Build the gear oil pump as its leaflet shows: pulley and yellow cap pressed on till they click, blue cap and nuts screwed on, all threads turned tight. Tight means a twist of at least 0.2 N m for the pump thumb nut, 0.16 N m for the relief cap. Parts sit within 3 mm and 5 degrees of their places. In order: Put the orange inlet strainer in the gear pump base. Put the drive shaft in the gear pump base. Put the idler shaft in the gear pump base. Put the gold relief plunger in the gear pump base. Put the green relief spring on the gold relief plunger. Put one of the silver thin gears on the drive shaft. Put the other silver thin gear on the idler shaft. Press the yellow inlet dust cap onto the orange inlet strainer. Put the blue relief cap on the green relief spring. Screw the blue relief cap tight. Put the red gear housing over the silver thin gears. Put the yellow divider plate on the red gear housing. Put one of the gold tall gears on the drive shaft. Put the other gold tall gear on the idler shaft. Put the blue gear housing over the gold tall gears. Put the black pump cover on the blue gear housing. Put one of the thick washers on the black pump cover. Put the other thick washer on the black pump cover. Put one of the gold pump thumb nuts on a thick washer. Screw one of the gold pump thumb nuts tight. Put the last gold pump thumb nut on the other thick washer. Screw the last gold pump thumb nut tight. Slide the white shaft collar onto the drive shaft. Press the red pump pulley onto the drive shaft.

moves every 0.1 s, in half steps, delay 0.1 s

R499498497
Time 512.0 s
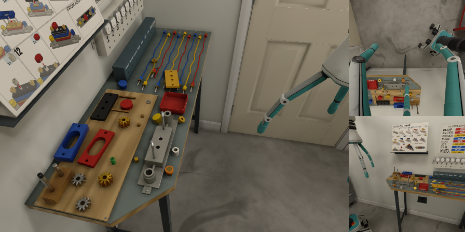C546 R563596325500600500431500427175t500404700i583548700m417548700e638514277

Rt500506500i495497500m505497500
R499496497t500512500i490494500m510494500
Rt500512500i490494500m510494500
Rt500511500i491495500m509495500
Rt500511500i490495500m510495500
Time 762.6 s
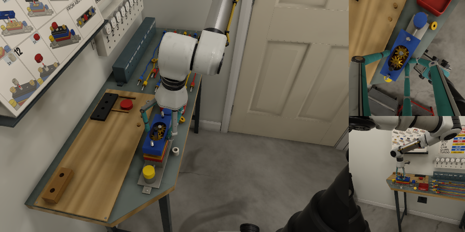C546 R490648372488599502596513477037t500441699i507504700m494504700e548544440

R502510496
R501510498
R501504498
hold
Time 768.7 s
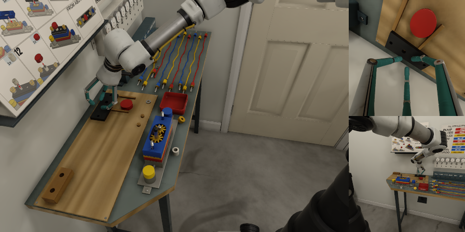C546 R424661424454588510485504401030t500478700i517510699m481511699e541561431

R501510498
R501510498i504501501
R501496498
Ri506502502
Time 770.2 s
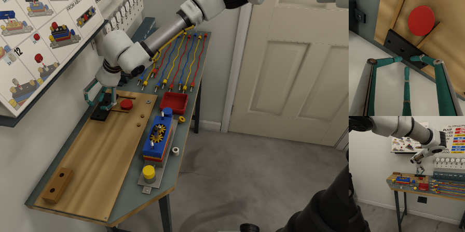C546 R423661422454588510485504401029t500478700i518508699m481511699e540562430

R495502463i507508502
R496502466500500500500
Ri508509503
Ri508509503
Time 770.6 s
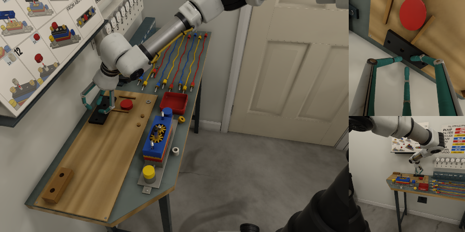C546 R422661417454588511485504401030t500478700i518509699m481511699e538562429

R501502494
hold
hold
R502490496
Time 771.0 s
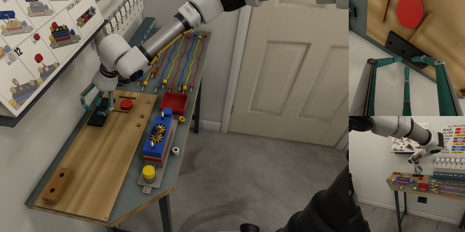C546 R422661417454588510485504401031t500478700i518513700m481511699e538562429

R502482496i509504502
hold
Ri504501500
Ri497497499
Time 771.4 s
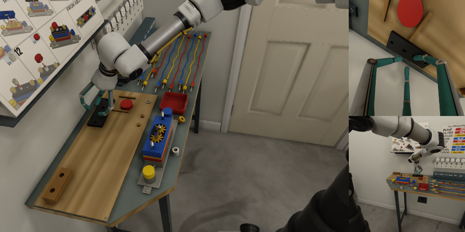C546 R422659416454588510485504401036t500478700i525516701m481511699e539562429

Ri494495498
Ri494495499
R504494497t500497500i499499499m497502500
R512486495505496498500t500492500i505503500m492504500
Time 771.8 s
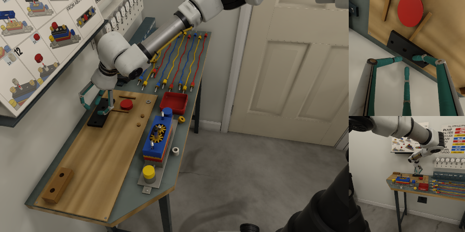C546 R422659416454588510485504401032t500478700i520512700m481511699e539561429

R525478491512490495500m493504500
R547474485523476487500
R569476478534464480500
R582482474545450472500
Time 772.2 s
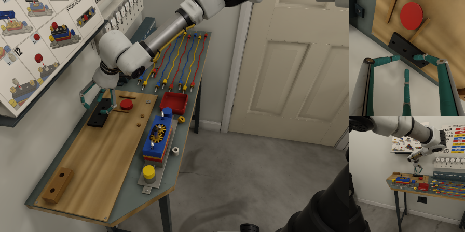C546 R427656415457589514494513401047t500470700i526515700m474515699e540558432

R585486474550444466500
R572490476550442463500
R556494481544446465500e473468487
R536496488535456469500
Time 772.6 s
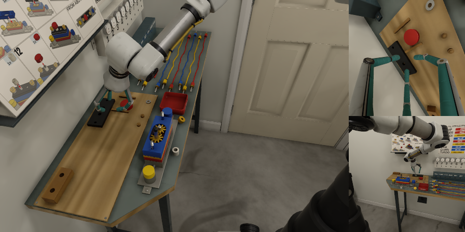C546 R441654413467590528529538412047t500470700i526515700m474515699e539553432

R523498492527468476500
R512498495520476479500
R507500495516480484500
R505500496514480483500
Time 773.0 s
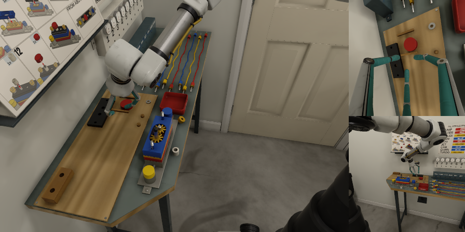C546 R445654412473589536550545426047t500470700i526515700m474515699e535550430

R502502496513482484500
R500500496515480485500
R497500496515480485500
R495502497515480481500
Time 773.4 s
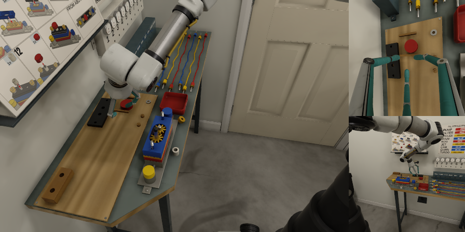C546 R445655412477588541564545438047t500470700i526515700m474515699e531549426

R491502500516478479500
R479508500521468470500
R471512503527460462500
R459516505527456458500
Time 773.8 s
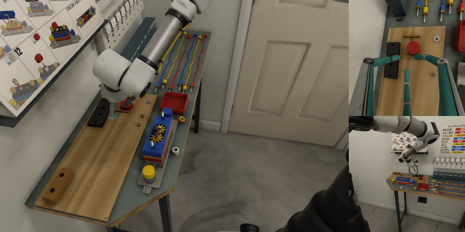C546 R443656413483587547579541454047t500470700i526515700m474515699e524549418

R454518505527458460500
R460520506521468466500
R473522504515478476500
R486514501508488486500
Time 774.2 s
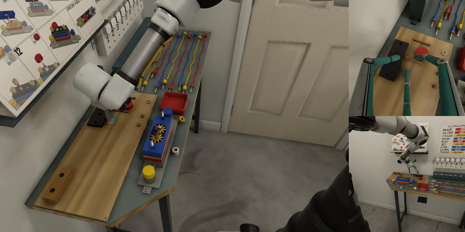C546 R437659415490583555593527477047t500470700i526515700m474515699e517552408

hold
hold
hold
hold
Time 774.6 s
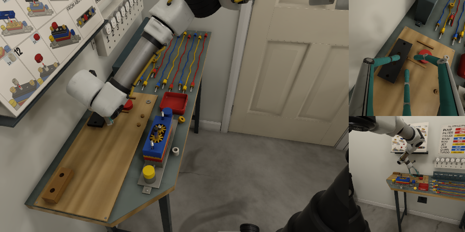C546 R435661415492581558596522483047t500470700i526515700m474515699e515554403

Rt500476501i485491500m515491500
Rt500470502m517490499
Rt500470501i486492500m517490498
Rt500473498m515492496
Rt500479498
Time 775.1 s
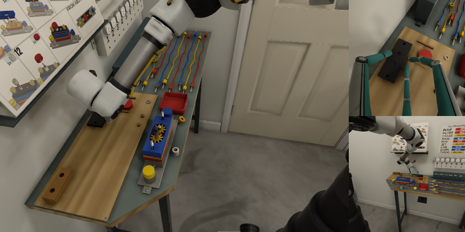C546 R435661415492581558596522482044t500437701i511506700m491505698e515554403

hold
Rm502499500
hold
hold
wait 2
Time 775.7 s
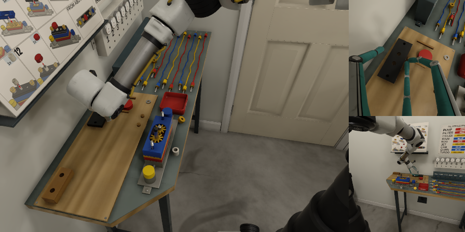C546 R435661415492581558596522482049t500420700i510506700m500501696e515554403

hold
R501504498499494490500
R500512500497490480500
R498520499495490477500
R498522499495494479500
R499518497
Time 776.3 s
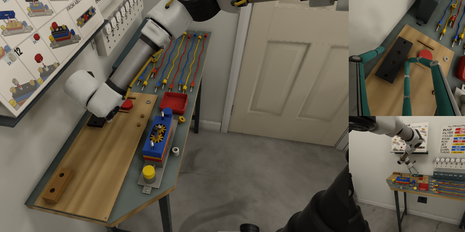C546 R435664415498583556598512487049t500420700i510506700m500501696e513557398

R501512498499500493500
R496504498
R492500498
Ri500500499
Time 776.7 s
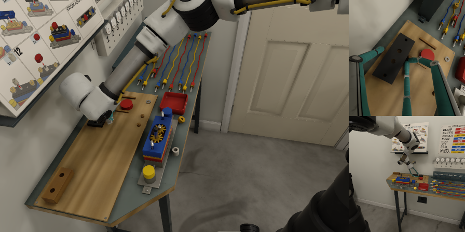C546 R435666415501583555599507487048t500420700i510506700m500501696e512559395

R496498498
R500498500500500500500m500498500
Rm499497500
Rm498496499
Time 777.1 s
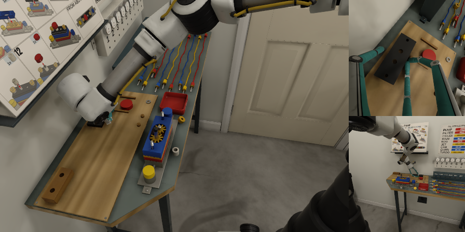C546 R434666415502584555599507487049t500420700i510506699m500501696e512560393

Rm498496499
hold
Rm498499501
Rm498501502
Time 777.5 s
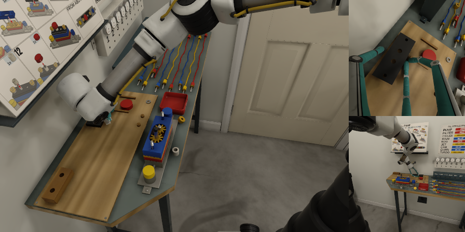C546 R434666415502584555599507487050t500420700i510506699m499498695e512560393

Rt500513500m499502502
Rt500524502m500502501
Rt500523501m500504501
Rt500521499m500505500
Rt500523499
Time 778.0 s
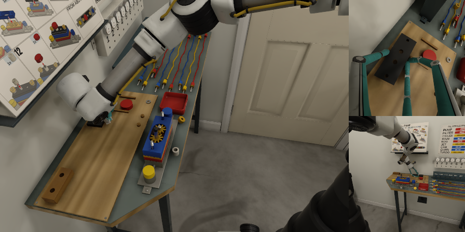C546 R433666415501584555599507487038t500438701i510506699m500503697e512560393

Rt500527498i499499500m498497499
Rt500529497i497497500m497489499
Rt500529497i496494499m496481498
Ri494490499m499478498
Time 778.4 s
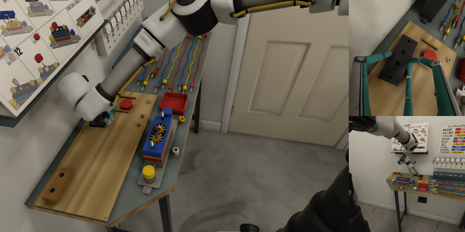C546 R433666415501583555599507487038t500445700i511509700m500508696e512560393

Ri493487498m501477497
hold
R505500498
Ri498496496m498487496
Ri499495495m497481494
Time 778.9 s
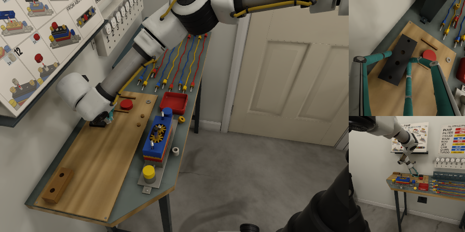C546 R433666415501583555599507487037t500444700i510507701m501507698e511560393

Ri500495495m498479493
R506492497504500500500i497491495m501477492
R507484495507500499500i495489497m504476493
R506474494514500499500i494487499m507474493
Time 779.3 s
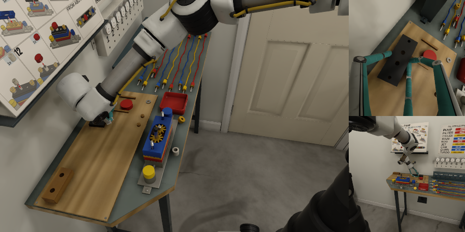C546 R433666416501583555599507487038t500444700i511508698m500507695e512560393

R504466493518502501500
R505462491519500499500
R506462489518500501500i500498500m501491499e494504485
R518468487512500500500i499497500m501486498
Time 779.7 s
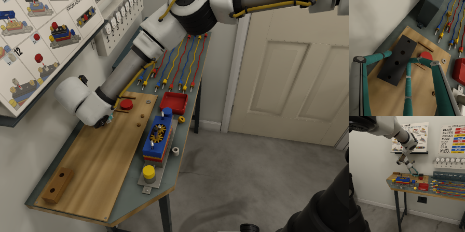C546 R434661415502577563599508488037t500444700i510507700m500507697e510559391

R538468480i499494499m501479496
R563456468500502500500i498487497m506474492
R579440452497502501500i498482496m511472489
R589430441496502500500i498478495m513470488
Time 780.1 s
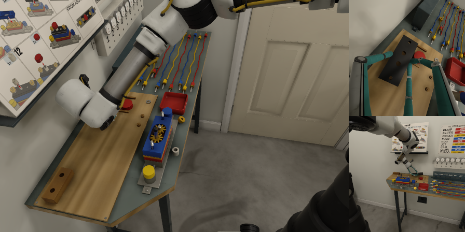C546 R440655412502575566599508488038t500447700i510510700m499510698e513553400

R591426433495502502500
R591426429494504499500e520448547
R593428425494504499500e515444535
R593434421494504499500e510444524
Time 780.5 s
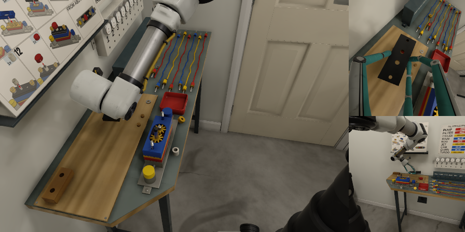C546 R456644401502578563599508487039t500443700i514505700m504505696e517544409

R593440417494504499500e510452519
R594448415491504500500
R595456413491504500500
R595468413492504498500
